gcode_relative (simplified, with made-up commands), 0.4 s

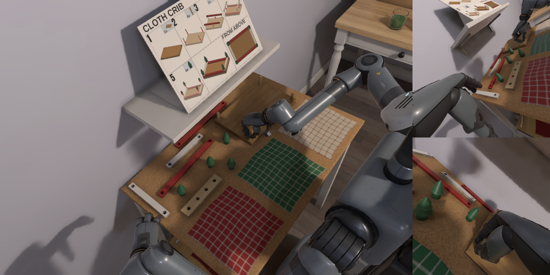R 568 -76 52, 5 1 -100, 99 15 5, 1, tips 17 35 123, 24 51 124, 6 55 124, -14 43 56. L 483 487 147, 20 -16 -97, -78 57 -26, 96, tips 17 13 122, 29 -106 123, 6 -107 125, -18 -107 121. Base. Camera 65 584 1058, 49 -41 -77, -72 -69 -9

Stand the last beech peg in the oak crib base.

T1 G91 G1 X0.4 Y-0.2 Z-7.1 A0.0 B0.0 C0.0 S0.4
